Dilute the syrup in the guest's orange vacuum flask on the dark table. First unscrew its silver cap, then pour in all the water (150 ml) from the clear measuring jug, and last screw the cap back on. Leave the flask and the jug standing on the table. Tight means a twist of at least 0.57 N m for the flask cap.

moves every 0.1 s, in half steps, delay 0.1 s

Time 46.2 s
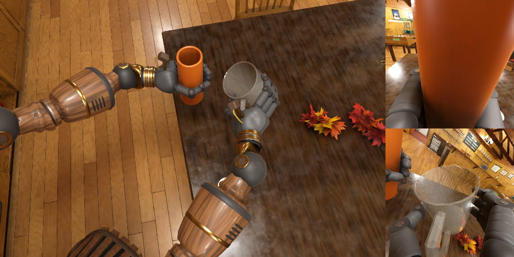C567 R533668344515523596583444500088t500447645i523552647m500552647r477548646e471654220 L505668362600502496496500400006t500517641i523495642m500494643r477495641e390633309

R467608458495518527500
R450604469496518531500
R435600480499518534500
R421594490502518537500
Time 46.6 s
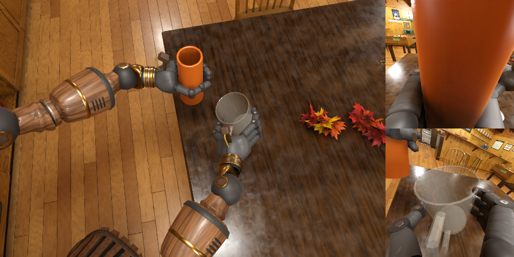C567 R524692337522531593593465490088t500447645i523552647m500552647r477548646e460660215 L505668362600502496496500400006t500517641i523495642m500494643r477495641e390633309

R412588497505518539500
R410582506505518539500
R421572511505516534500
R440564511506510527500
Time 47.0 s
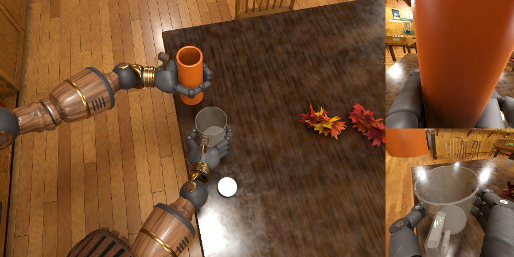C567 R506711337525534591597494476088t500447645i523552647m500552647r477548646e446662217 L505668362600502496496500400006t500517641i523495642m500494643r477495641e390633309

R468552504504504514500
R490538499
R501518498500500500500
hold
